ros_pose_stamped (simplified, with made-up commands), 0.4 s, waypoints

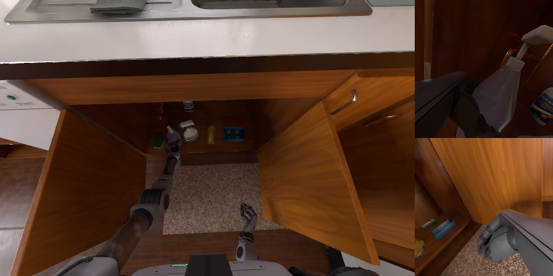R 142 -203 232, 76 30 -58, 34 -94 -3, 0, tips 15 41 124, 21 51 125, 5 50 125, -11 51 122, -29 52 109. L 594 229 192, 77 -28 -57, -34 -94 0, 82, tips 15 1 125, 25 -99 126, 5 -93 126, -15 -93 122, -38 -93 108. Base. Camera 216 -2 1112, 37 -1 -93, -4 -100 0
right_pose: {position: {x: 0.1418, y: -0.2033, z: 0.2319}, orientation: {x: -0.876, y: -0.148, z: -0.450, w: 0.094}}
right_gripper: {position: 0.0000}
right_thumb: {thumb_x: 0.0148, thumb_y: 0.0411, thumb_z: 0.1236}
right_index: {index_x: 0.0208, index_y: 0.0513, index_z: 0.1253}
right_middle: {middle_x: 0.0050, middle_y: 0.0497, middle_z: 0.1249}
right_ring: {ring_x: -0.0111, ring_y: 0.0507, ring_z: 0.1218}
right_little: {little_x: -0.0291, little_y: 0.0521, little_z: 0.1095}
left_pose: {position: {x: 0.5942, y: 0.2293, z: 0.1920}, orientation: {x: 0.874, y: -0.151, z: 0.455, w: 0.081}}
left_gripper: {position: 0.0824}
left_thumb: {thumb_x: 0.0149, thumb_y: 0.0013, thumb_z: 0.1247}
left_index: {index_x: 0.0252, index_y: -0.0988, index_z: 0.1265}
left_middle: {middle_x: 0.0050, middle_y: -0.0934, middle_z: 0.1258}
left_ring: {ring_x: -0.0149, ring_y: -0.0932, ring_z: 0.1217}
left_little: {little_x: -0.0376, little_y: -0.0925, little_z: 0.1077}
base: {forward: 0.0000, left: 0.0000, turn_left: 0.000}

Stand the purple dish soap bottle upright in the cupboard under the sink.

right_pose: {position: {x: 0.1427, y: -0.2032, z: 0.2320}, orientation: {x: -0.876, y: -0.148, z: -0.450, w: 0.094}}
right_thumb: {thumb_x: 0.0153, thumb_y: 0.0434, thumb_z: 0.1231}
right_index: {index_x: 0.0207, index_y: 0.0488, index_z: 0.1252}
right_middle: {middle_x: 0.0050, middle_y: 0.0487, middle_z: 0.1243}
right_ring: {ring_x: -0.0115, ring_y: 0.0506, ring_z: 0.1218}
right_little: {little_x: -0.0292, little_y: 0.0521, little_z: 0.1095}
left_pose: {position: {x: 0.5949, y: 0.2289, z: 0.1896}, orientation: {x: 0.874, y: -0.151, z: 0.455, w: 0.080}}
left_gripper: {position: 0.0669}
left_thumb: {thumb_x: 0.0199, thumb_y: -0.0303, thumb_z: 0.1236}
left_index: {index_x: 0.0252, index_y: -0.0877, index_z: 0.1285}
left_middle: {middle_x: 0.0030, middle_y: -0.0874, middle_z: 0.1258}
left_ring: {ring_x: -0.0150, ring_y: -0.0930, ring_z: 0.1217}
left_little: {little_x: -0.0377, little_y: -0.0927, little_z: 0.1082}
base: {forward: 0.0001, left: 0.0000, turn_left: 0.000}
